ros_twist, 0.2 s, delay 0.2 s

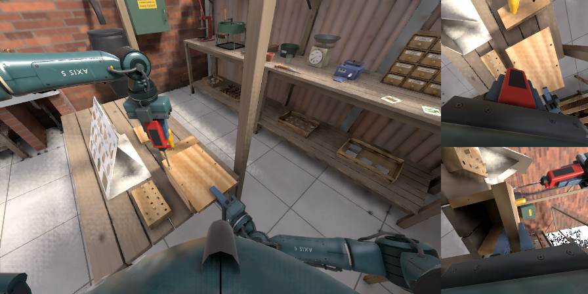R 404 24 129, 78 63 0, 0 0 100, 18. L 503 198 309, -1 -1 -100, 0 -100 1, 42. Base. Head 0 44. Camera 111 0 633, 72 0 -69, 0 -100 0

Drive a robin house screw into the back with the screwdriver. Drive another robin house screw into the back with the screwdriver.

right_twist: {linear: {x: 0.000, y: 0.000, z: 0.000}, angular: {x: 0.00, y: 0.00, z: 0.00}}
right_gripper: {position: 0.000}
left_twist: {linear: {x: -0.009, y: 0.000, z: 0.000}, angular: {x: 0.00, y: 0.00, z: 0.00}}
left_gripper: {position: 0.032}
cmd_vel: {linear: {x: 0.000, y: 0.000}, angular: {z: 0.00}}
head: {pan: 0.00, tilt: 0.00}
